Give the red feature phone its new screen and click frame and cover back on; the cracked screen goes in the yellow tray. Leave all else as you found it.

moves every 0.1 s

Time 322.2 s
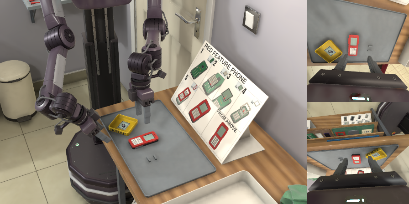C538 R458752524551582526455500589063e414688585 L492742535505599484545483412060e501701632

hold
hold
hold
hold
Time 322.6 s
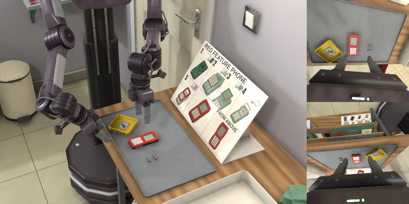C538 R458752524551582526455500589063e414688585 L492742535505599484545483412060e501701632

hold
hold
hold
hold
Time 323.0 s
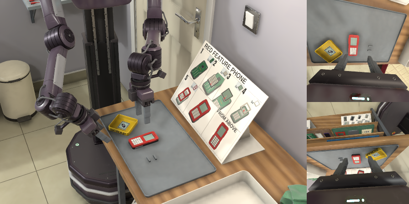C538 R458752524551582526455500589063e414688585 L492742535505599484545483412060e501701632

done
